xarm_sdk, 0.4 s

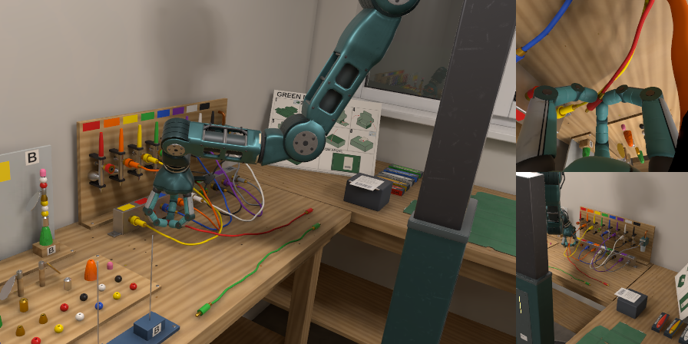R 452 185 899, 2 11 -99, -51 85 8, 9, tips 0 -17 136, 9 5 135, -10 6 136. Base. Camera -167 1000 1403, 42 -85 -32, -88 -47 10
arm.set_servo_cartesian([452.4, 185.2, 899.1, 175.3, 4.3, -149.4])
arm.set_gripper_position(52)
arm.move_thumb(0.0, -16.6, 135.7)
arm.move_index(8.9, 5.2, 134.6)
arm.move_middle(-10.0, 5.7, 135.9)
base.move(0.0, 0.0, 0.0)

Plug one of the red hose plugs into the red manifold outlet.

arm.set_servo_cartesian([487.2, 149.7, 884.2, 173.7, 3.0, -173.0])
arm.set_gripper_position(0)
arm.move_thumb(0.0, -5.9, 129.3)
arm.move_index(-0.2, 0.3, 126.7)
arm.move_middle(0.8, 0.0, 126.0)
base.move(-0.1, 0.0, 0.0)
